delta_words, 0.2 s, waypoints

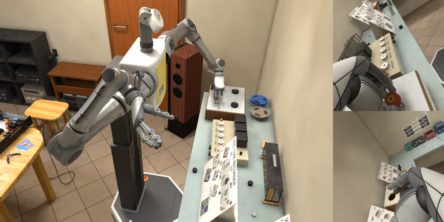R -11 634 728, 88 39 -28, -36 16 -92, 104, tips 9 -10 133, 25 112 135, 7 113 135, -11 113 131. L 339 1150 1654, -1 100 0, -4 0 100, 20, tips 16 -32 134, 26 -69 135, 7 -67 135, -11 -47 60. Base. Camera 1305, -1 61 79, 100 1 0

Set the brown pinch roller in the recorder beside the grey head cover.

R right 0 tipaway 0 L right 1 down 8 away 1 tipnear 1 tipleft 1 close 15t501480493i498511497m500508497r500500500 B500500500
